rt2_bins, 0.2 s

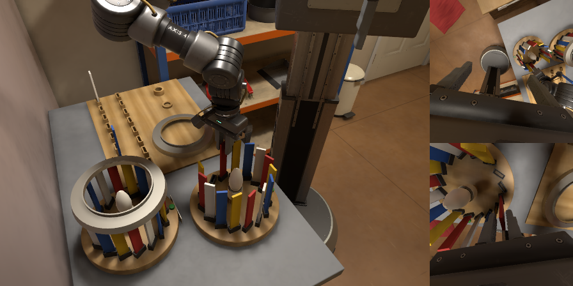R 332 -283 162, 0 0 -100, -53 -85 0, 20. L 457 -1 546, 0 0 -100, 0 -100 0, 110. Base. Camera 954 -221 759, -72 -10 -68, -14 99 0

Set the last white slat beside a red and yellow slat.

0 127 128 145 128 128 128 209 128 128 128 128 128 128 0 128 128 128
